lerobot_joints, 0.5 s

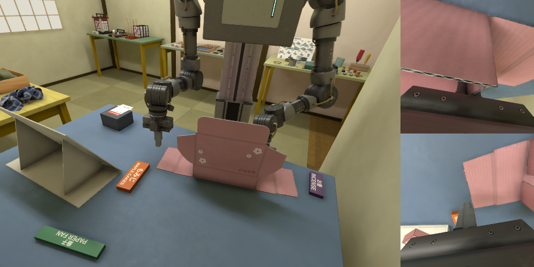R joints -6 -6 18 108 -24 -96 10, 376 -301 83, 9 -1 -100, 8 100 -1, 0. L joints 7 19 -65 93 30 -60 35, 411 109 23, 54 -4 -84, 7 100 0, 2. Torso joints 934. Base. Camera 1018 -50 586, -83 -10 -55, -16 99 6
{"right_j1.pos": -5.9, "right_j2.pos": -5.6, "right_j3.pos": 17.7, "right_j4.pos": 108.5, "right_j5.pos": -24.4, "right_j6.pos": -96.5, "right_j7.pos": 10.1, "right_grip.pos": 0, "left_j1.pos": 6.9, "left_j2.pos": 18.5, "left_j3.pos": -65.1, "left_j4.pos": 92.7, "left_j5.pos": 30.4, "left_j6.pos": -59.8, "left_j7.pos": 34.7, "left_grip.pos": 2, "t1.pos": 933.8, "forward.pos": 0.0, "left.pos": 0.0, "turn_left.pos": 0.0}

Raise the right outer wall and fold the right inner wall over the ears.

{"right_j1.pos": -5.7, "right_j2.pos": -1.7, "right_j3.pos": 14.9, "right_j4.pos": 100.2, "right_j5.pos": -24.0, "right_j6.pos": -91.1, "right_j7.pos": 13.3, "right_grip.pos": 0, "left_j1.pos": 6.9, "left_j2.pos": 18.4, "left_j3.pos": -65.2, "left_j4.pos": 91.7, "left_j5.pos": 30.3, "left_j6.pos": -58.7, "left_j7.pos": 35.0, "left_grip.pos": 0, "t1.pos": 932.9, "forward.pos": 0.0, "left.pos": 0.0, "turn_left.pos": 0.0}
